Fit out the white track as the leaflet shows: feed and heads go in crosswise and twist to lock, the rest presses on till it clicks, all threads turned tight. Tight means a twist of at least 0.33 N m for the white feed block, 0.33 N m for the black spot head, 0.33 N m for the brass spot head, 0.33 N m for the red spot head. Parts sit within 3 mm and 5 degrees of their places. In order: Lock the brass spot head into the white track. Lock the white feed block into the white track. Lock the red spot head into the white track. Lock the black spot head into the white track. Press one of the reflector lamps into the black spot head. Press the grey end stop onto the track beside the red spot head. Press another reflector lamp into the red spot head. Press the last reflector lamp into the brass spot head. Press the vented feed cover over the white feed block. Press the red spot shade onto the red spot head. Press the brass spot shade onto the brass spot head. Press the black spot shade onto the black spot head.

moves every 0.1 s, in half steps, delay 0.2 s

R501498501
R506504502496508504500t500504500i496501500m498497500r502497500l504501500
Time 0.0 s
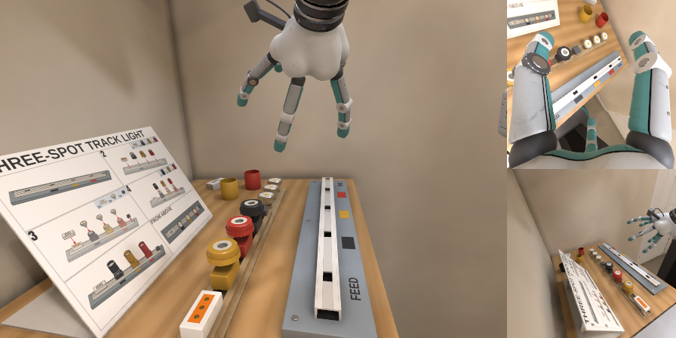C514 R512502372492568573599514499158t500410647i585472647m553573647r447573647l415472647e591389332

R516512503491520513500t500507500i493502500m496494500r504494500l507502500
R520518504490526518500t500510500i491503500m494492500r506492500l509503500
R520518504490528518500t500510500i490503500m494492500r506492500l510503500
R517518502488530519500t500509500i490503500m494491500r506491500l510503500
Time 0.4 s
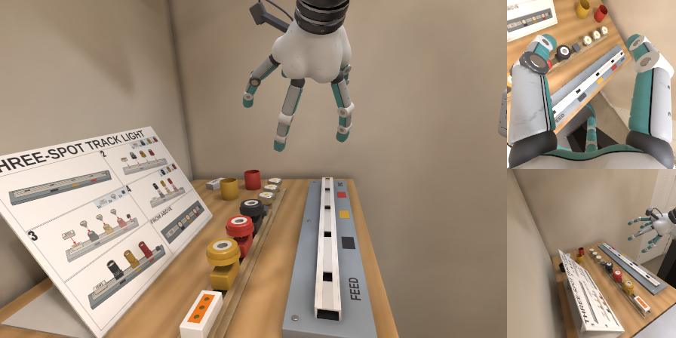C514 R514504372494570571597520489153t500416647i580474647m550568647r450568647l420474647e591389333

R517516502488530519500t500506500i491503500m495493500r505493500l509503500
R519516503490530518500t500505500i496501500m498497500r502497500l504501500
R517516502491530516500t500501500i500501500l500501500
R516516500491530516500t500508501i482506500m489484500r511484500l518506500
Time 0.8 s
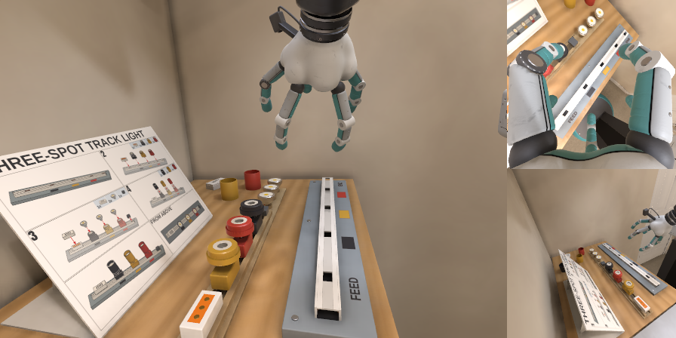C514 R518508372500575566588531465130t500426647i569477647m543559647r457559647l431477647e591389333

R516516500491530516500t500497500i499500500m499499500r501499500l501500500
R516514500491530516500t500500499i501500499m500501499r500501499l499500499
R516514500491530516500t500499499
R516514500491532516500
